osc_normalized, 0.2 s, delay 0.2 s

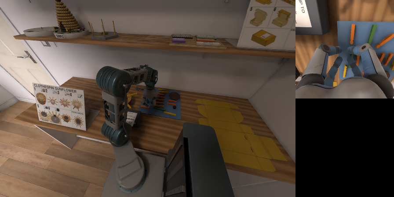R 53 -444 102, 1 1 -100, -69 -72 -1, 28, tips 0 -23 158, 24 0 157, 0 24 157, -23 0 157. Base. Head -78 44. Camera -43 83 675, 15 -70 -69, -98 -21 0

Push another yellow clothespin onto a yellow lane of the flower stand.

[-0.332, -0.008, -0.066, -0.007, 0.002, -0.067, 0.66, 0.000, 0.000, 0.000, 0.000, 0.000, 0.000, 0.000, 0.000, 0.000, 0.000, 0.000, 0.000, 0.000, 0.000, 0.000, 0.000, 0.000]
